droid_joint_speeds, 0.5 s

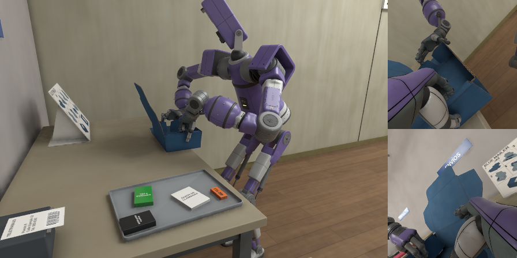R joints 40 84 -74 121 64 53 50, 354 -187 887, 29 94 -17, 91 -22 36, 96, tips 15 -19 119, 21 112 122, 4 113 122, -13 114 118. L joints 70 34 -48 114 -104 79 130, 427 25 850, 20 -5 -98, 27 96 0, 27, tips 14 -29 123, 23 -71 125, 6 -70 125, -10 -42 59. Torso joints 385. Base. Camera 1020 979 1230, -53 -80 -29, -83 56 -1

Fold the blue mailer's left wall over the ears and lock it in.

[0.00, 0.00, 0.00, 0.00, 0.00, 0.00, 0.00, 0.00, 0.000, 0.000, 0.000, 0.000, 0.000, 0.000, 0.000, 0.000, 0.000, 0.000, 0.000, 0.000, -0.01, 0.02, 0.02, 0.00, 0.02, 0.00, -0.03, 0.90, 0.001, -0.015, -0.004, 0.000, 0.008, -0.002, 0.000, 0.010, -0.002, 0.000, 0.000, -0.002, 0.000, 0.000, 0.000, 0.000]
